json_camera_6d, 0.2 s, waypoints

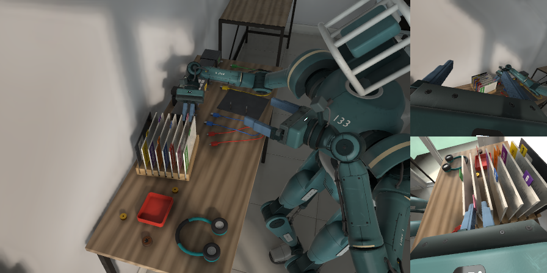R -73 -74 1435, -12 98 -15, -99 -10 14, 15. L 139 -59 836, -77 -39 50, 64 -43 64, 110. Base. Camera 1112, -2 -70 -71
{"right": {"position": [-0.073, -0.074, 1.435], "rotation": [-0.120, -0.163, -0.979, -0.986, -0.098, 0.137], "gripper": 0.015}, "left": {"position": [0.139, -0.059, 0.836], "rotation": [0.035, -0.817, -0.576, 0.636, -0.426, 0.644], "gripper": 0.110}, "base": [0.000, 0.000, 0.000]}

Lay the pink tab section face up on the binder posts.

{"right": {"position": [-0.073, -0.070, 1.435], "rotation": [-0.120, -0.164, -0.979, -0.986, -0.100, 0.137], "gripper": 0.015}, "left": {"position": [0.139, -0.059, 0.836], "rotation": [0.035, -0.817, -0.576, 0.636, -0.426, 0.643], "gripper": 0.110}, "base": [0.000, 0.000, 0.000]}
